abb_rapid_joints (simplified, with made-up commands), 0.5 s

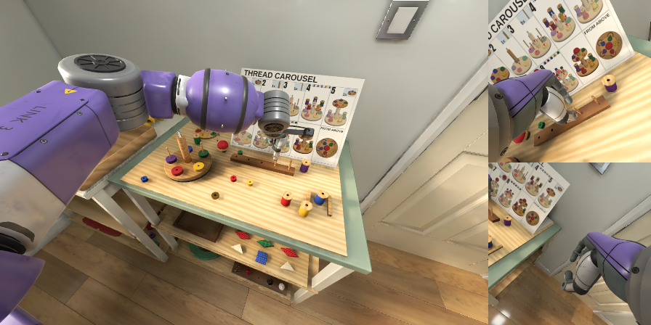R joints 101 71 -42 105 -102 83 -161, 534 -345 231, 0 0 -100, 99 17 0, 12, tips 17 28 106, 18 66 108, 6 43 74, -10 40 66. L joints 129 28 -106 93 58 -64 76, 626 64 80, 0 0 -100, -100 0 0, 10, tips 15 -29 124, 15 -64 126, 7 -44 74, -10 -40 66. Torso joints 331. Base. Head 20 43. Camera 190 28 436, 69 24 -68, 33 -94 0
T_ROB_R: MoveAbsJ [101.2,71.4,-42.2,104.9,-102.3,83.2,-161.5], v10, fine, tool0;
T_ROB_R: g_MoveTo 12.3;
T_ROB_R: Set_thumb [17.0,27.5,106.3];
T_ROB_R: Set_index [17.7,66.3,107.8];
T_ROB_R: Set_middle [5.9,43.3,74.1];
T_ROB_R: Set_ring [-9.7,39.9,65.8];
T_ROB_L: MoveAbsJ [129.0,28.4,-105.6,93.1,57.8,-64.1,76.4], v10, fine, tool0;
T_ROB_L: g_MoveTo 10.0;
T_ROB_L: Set_thumb [15.3,-29.0,124.3];
T_ROB_L: Set_index [15.1,-64.3,125.6];
T_ROB_L: Set_middle [6.5,-43.7,74.4];
T_ROB_L: Set_ring [-9.9,-40.2,65.8];
Set_torso [331.0];
Set_base [0.0,0.0,0.0];
Set_head [19.6,43.2];

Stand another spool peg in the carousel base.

T_ROB_R: g_MoveTo 12.4;
T_ROB_R: Set_thumb [16.9,27.3,106.3];
T_ROB_R: Set_index [16.9,66.4,107.7];
T_ROB_R: Set_middle [5.9,43.4,74.3];
T_ROB_R: Set_ring [-9.8,39.9,65.9];
T_ROB_L: MoveAbsJ [127.0,28.7,-106.0,93.3,55.1,-62.6,77.5], v40, fine, tool0;
T_ROB_L: g_MoveTo 10.3;
T_ROB_L: Set_thumb [15.0,-28.3,124.4];
T_ROB_L: Set_index [14.9,-64.9,125.9];
T_ROB_L: Set_middle [6.4,-43.6,74.0];
T_ROB_L: Set_ring [-9.9,-40.2,65.6];
Set_base [0.0,0.1,0.0];
